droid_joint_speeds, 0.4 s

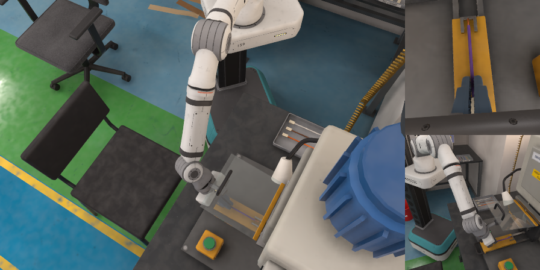R joints 31 68 68 49 47 69, 722 -254 71, 40 41 -82, 71 -71 -1, 4. Torso joints 589. Camera 1015 -321 1219, -44 4 -90, 25 97 -8

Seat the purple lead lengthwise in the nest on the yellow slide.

[-0.01, 0.04, -0.03, 0.01, -0.01, -0.02, 1.00, 0.000]
